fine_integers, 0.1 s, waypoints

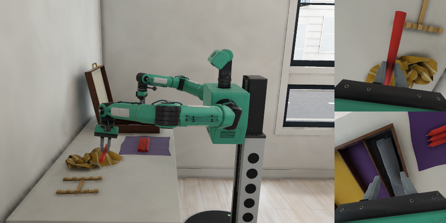R 544 -384 177, 1 0 -100, 17 99 1, 48. L 690 256 115, 11 -1 -99, 99 3 11, 20. Base. Camera 405 1667 686, -2 -97 -25, -100 1 2
54353,-38400,17683,2648,31228,74,4843,68982,25600,11511,21249,21929,1158,1974,0,0,0

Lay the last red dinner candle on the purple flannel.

54354,-38368,17663,2646,31227,63,4843,65011,20344,11412,21464,21977,870,1692,2,-23,0
